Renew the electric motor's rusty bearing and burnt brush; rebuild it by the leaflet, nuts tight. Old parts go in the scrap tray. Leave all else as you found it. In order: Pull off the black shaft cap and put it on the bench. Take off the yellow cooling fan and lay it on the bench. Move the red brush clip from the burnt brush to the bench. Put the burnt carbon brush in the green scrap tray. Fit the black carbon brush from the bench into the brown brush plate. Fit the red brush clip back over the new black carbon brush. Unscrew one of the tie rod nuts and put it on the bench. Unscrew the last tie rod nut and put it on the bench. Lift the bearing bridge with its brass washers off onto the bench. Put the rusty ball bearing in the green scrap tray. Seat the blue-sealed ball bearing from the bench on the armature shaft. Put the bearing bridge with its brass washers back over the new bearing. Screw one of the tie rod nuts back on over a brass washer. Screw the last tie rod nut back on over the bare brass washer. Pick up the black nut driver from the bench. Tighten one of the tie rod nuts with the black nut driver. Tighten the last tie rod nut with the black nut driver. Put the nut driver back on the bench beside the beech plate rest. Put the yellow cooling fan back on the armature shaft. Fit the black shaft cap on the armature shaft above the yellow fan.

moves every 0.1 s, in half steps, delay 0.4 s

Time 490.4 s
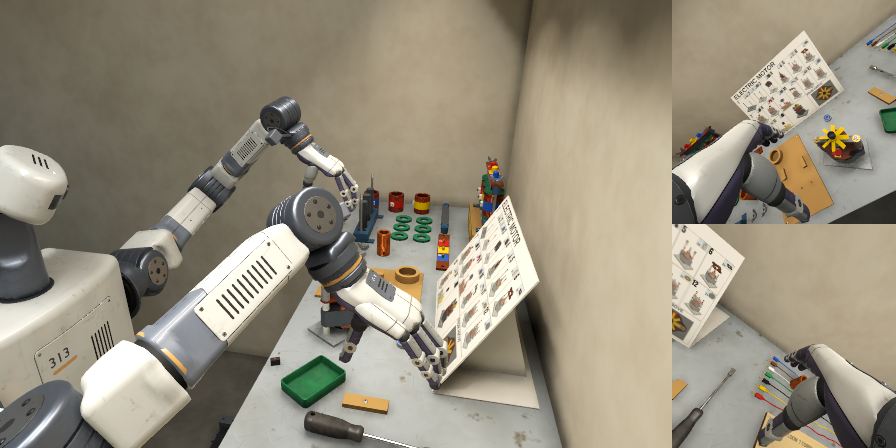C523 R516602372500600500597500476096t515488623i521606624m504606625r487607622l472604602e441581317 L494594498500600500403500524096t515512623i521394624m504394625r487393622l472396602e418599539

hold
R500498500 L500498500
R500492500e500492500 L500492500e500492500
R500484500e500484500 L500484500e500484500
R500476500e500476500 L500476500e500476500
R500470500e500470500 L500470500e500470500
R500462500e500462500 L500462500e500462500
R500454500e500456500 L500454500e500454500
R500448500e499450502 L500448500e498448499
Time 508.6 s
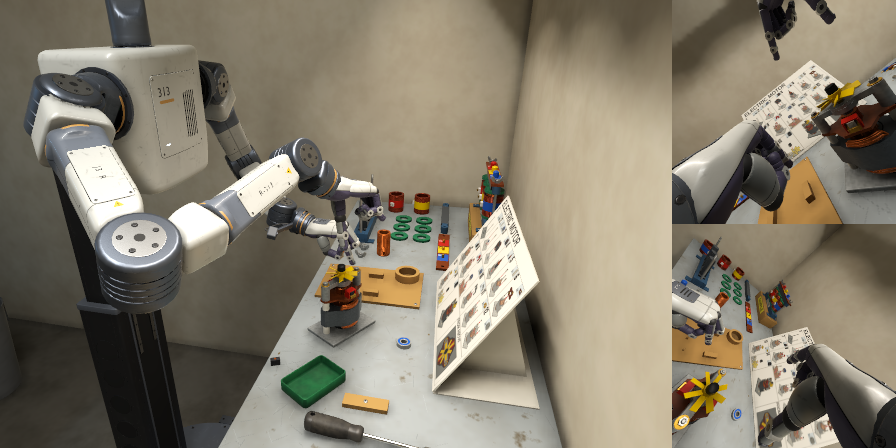C523 R509599463523597500574483565072t515488623i515605624m506544574r490540566l479539560e437569376 L509635506556579475428561532000t521456581i517452625m506456575r490460566l478461559e429597600

R497502501501500503500
R500500500
hold
hold
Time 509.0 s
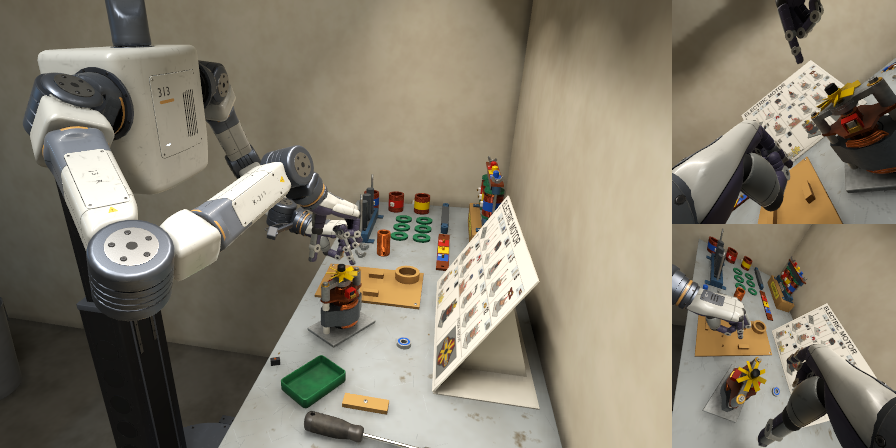C523 R499605462503600502581496559072t515488623i515605624m506544574r490540566l479539560e436570376 L509635506556579475428561532000t521456581i517452625m506456575r490460566l478461559e429597600

hold
hold
hold
R501500498
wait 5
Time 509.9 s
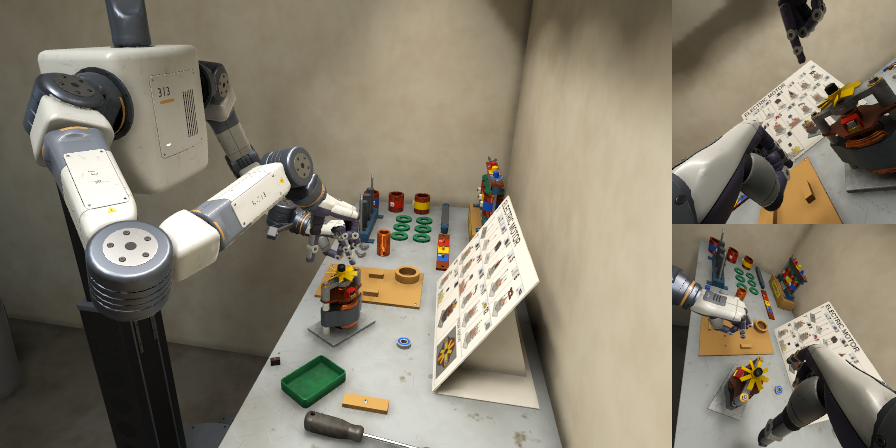C523 R499605462503600502581496559072t515488623i515605624m506544574r490540566l479539560e436570376 L509635506556579475428561532000t521456581i517452625m506456575r490460566l478461559e429597600

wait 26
R500488500 L497506490
R500480504t500505502i500490502 L495514479
R507494520500504500500t500512502i500483502 L494524466
R513518539500508500500t500511501i500484501 L493534457
R515536551500510500500t500512500i500489500 L493546457e494530453
R514540552500510500500t500509500i500489500 L493554461e494528455
R512542541500508500500t500511500i500488500 L494552470e491522462
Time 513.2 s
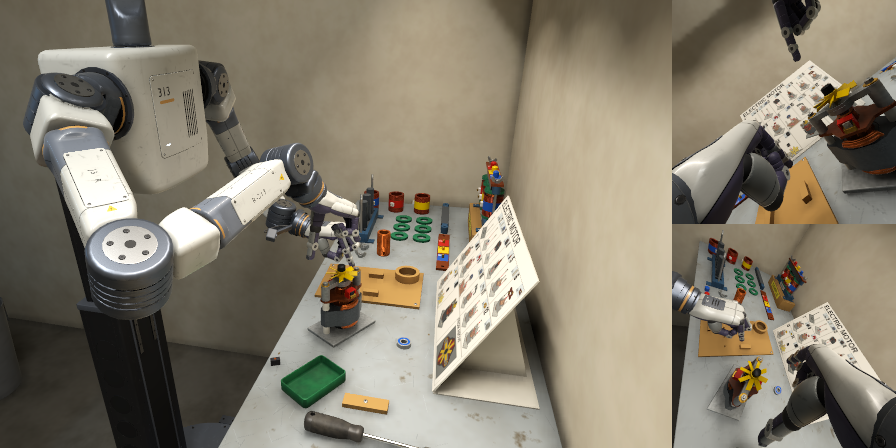C523 R499602463503600502581496559067t515490624i515600625m506544574r490540566l479539560e438569377 L508637503556579475428561532000t521456581i517452625m506456575r490460566l478461559e428600596

R507540526500506500500t500511500i500489500 L493546478e491518469
R502532511t500510500i500495500 L495534485e493512478
R499524504t500510500i500495500 L496526488e496508483
R500514500t500509500 Le499504491
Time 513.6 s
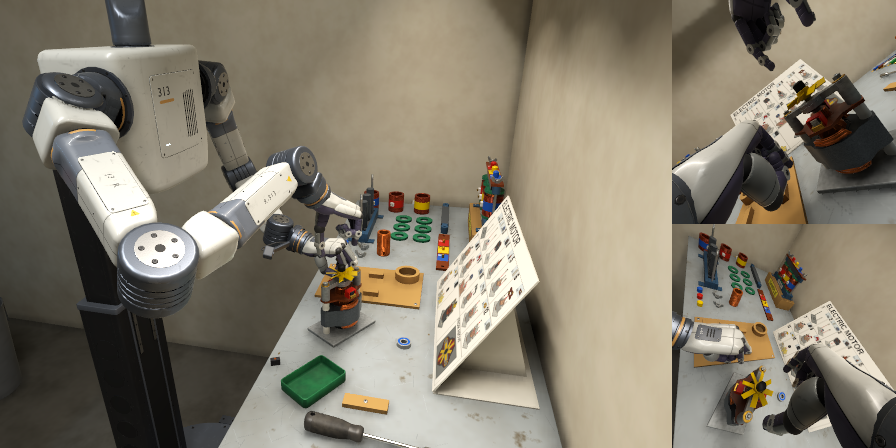C523 R502609472503600502585497553043t515505625i515582626m506544574r490540566l479539560e442576386 L507646495556579475428561532000t521456581i517452625m506456575r490460566l478461559e426606587

Rt501512498i502484497m500500499r500500499l500500499
Rt500502500i500498500m500499500r500500499
Rt501516496i502485496m500500499
Rt499498501i498507501m500500501r500500501
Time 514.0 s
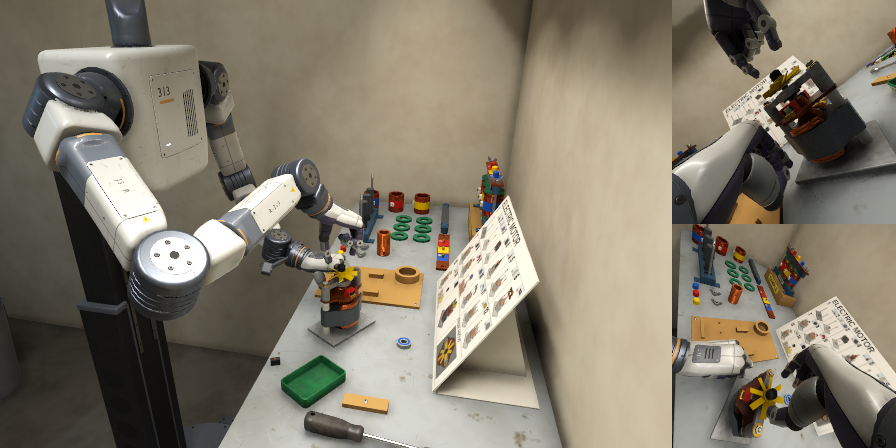C523 R502615475503600502586497552026t515518625i515574626m506544574r490540566l479539560e442578388 L506653492556579475428561532000t521456581i517452625m506456575r490460566l478461559e425608583

Ri499506501r500500501 L500504500
L500508500
Rt500496500 L501510498
L501510498
